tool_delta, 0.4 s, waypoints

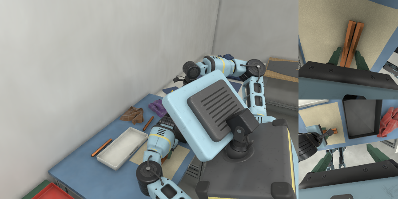R 199 565 893, 0 100 0, 48 0 88, 110. L 79 803 787, -6 100 3, 84 7 -55, 44. Base. Camera 821, 0 50 86, 100 1 0

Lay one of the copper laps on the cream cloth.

R500500500 L500500499500500500500 B502498499
